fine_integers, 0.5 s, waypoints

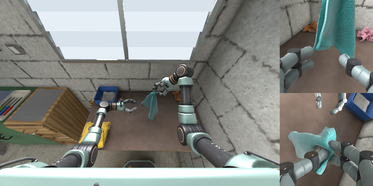R 564 -118 347, 11 52 -85, 79 47 39, 0, tips 0 -7 142, 12 10 145, -12 9 144. L 548 45 197, 24 -93 -28, -97 -25 0, 40, tips 0 29 146, 12 -28 147, -12 -28 147. Base. Head 0 50. Camera 132 0 858, 64 0 -77, 0 -100 0
56386,-11769,34698,-13265,-25643,-7969,0,0,-688,14165,1152,1044,14518,-1151,919,14439,54819,4539,19733,16227,-12567,12234,3963,0,2866,14574,1151,-2801,14678,-1152,-2812,14686,0,0,0,9,8737

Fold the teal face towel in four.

56393,-11765,34702,-13253,-25644,-7970,0,0,1456,12885,1152,-970,13457,-1151,-965,13555,57912,1034,18232,16452,-13266,11499,3961,0,2876,14571,1152,-2811,14671,-1151,-2822,14680,6,-6,3,9,8723
